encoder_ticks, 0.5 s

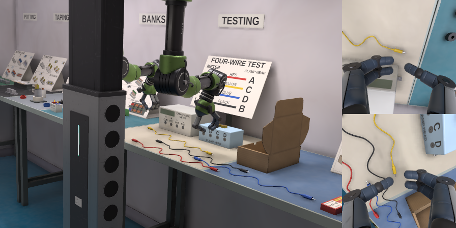R joints -14 -9 103 17 -112 29, 393 -118 104, 29 3 -96, 93 -24 28, 20, tips 0 -19 129, 12 18 130, -12 18 130. L joints 14 4 88 -36 -83 -103, 475 379 105, 0 -5 -100, 0 100 -5, 20, tips 0 19 129, 12 -18 130, -12 -18 130. Torso joints 838. Base. Camera -957 -1302 528, 68 71 -19, 73 -68 5
1888,1943,3218,2238,775,2382,20,0,-19,129,12,18,130,-12,18,130,2209,2092,3051,1639,1102,881,20,0,19,129,12,-18,130,-12,-18,130,838,0,0,2048

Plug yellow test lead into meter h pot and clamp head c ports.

1898,2040,3000,2218,767,2337,20,0,-19,130,12,18,130,-12,18,130,2233,2138,2840,1618,1249,963,21,0,19,129,12,-18,130,-12,-18,130,838,0,0,2048
